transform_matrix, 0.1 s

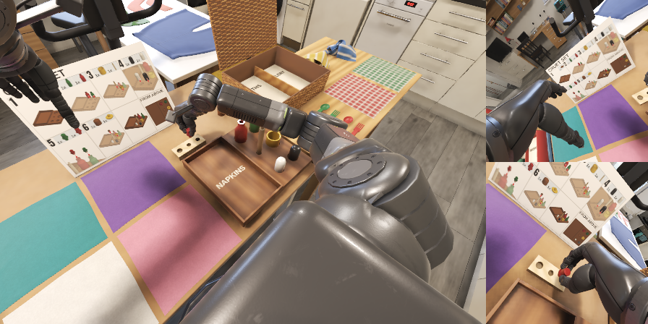R 544 -308 94, 0 0 -100, 100 3 0, 12, tips 15 34 124, 23 60 125, 6 62 126, -10 43 57, -22 42 51. L 532 -53 344, 0 0 -100, -100 0 0, 96, tips 15 12 123, 21 -106 124, 4 -106 125, -13 -107 122, -28 -104 102. Base. Head -46 52. Camera 66 -57 612, 40 -45 -80, -72 -70 3
right matrix: -0.030 1.000 -0.001 0.544 1.000 0.030 -0.002 -0.308 -0.002 -0.001 -1.000 0.094; gripper: 0.012; thumb: 0.015 0.034 0.124; index: 0.023 0.060 0.125; middle: 0.006 0.062 0.126; ring: -0.010 0.043 0.057; little: -0.022 0.042 0.051
left matrix: 0.000 -1.000 -0.005 0.532 -1.000 0.000 0.003 -0.053 -0.003 0.005 -1.000 0.344; gripper: 0.096; thumb: 0.015 0.012 0.123; index: 0.021 -0.106 0.124; middle: 0.004 -0.106 0.125; ring: -0.013 -0.107 0.122; little: -0.028 -0.104 0.102
base: 0.000 0.000 0.000
head: -0.801 0.899

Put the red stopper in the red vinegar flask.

right matrix: -0.062 0.998 0.000 0.532 0.998 0.062 -0.001 -0.324 -0.001 -0.001 -1.000 0.124; gripper: 0.000; thumb: 0.016 0.038 0.123; index: 0.023 0.057 0.125; middle: 0.006 0.058 0.124; ring: -0.010 0.042 0.059; little: -0.021 0.041 0.053
left matrix: 0.000 -1.000 -0.004 0.532 -1.000 0.000 0.003 -0.053 -0.003 0.004 -1.000 0.344
